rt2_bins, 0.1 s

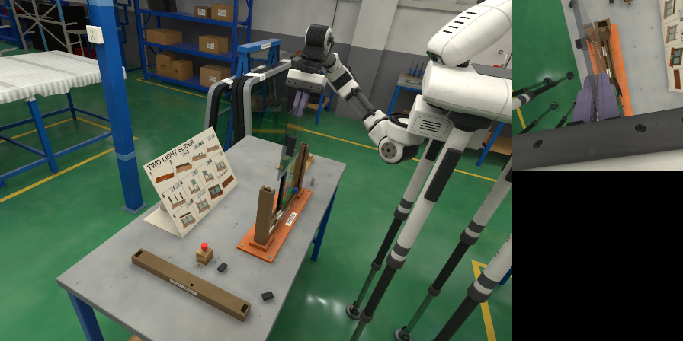R 559 250 494, 0 34 -94, 100 3 1, 5. Base. Camera 302 1083 804, 35 -77 -53, -88 -46 9

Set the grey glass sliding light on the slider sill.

0 130 131 124 128 128 128 255 128 128 128
